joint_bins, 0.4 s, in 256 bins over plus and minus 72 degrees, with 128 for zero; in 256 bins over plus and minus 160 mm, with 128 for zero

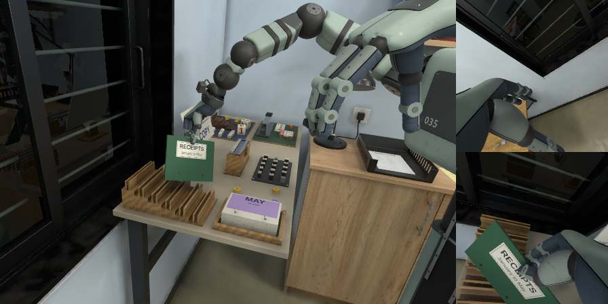R joints 121 34 34 82 39 -7 20, 624 -289 1010, 11 46 -88, 62 -72 -30, 0, tips 13 34 104, 17 46 105, 3 45 104, -11 44 102. L joints 155 45 55 108 70 -14 -30, 493 241 1245, 0 0 -100, -100 0 0, 81, tips 13 10 103, 18 -89 104, 3 -89 105, -11 -90 102. Torso joints 805. Base. Camera 661 472 1315, -17 -90 -40, -98 15 8

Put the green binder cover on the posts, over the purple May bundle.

129 148 131 145 126 126 143 1 128 128 128 128 128 128 128 128 128 128 128 128 128 128 128 128 128 128 128 255 128 128 128 128 128 128 128 128 128 128 128 128 128 128 128 128
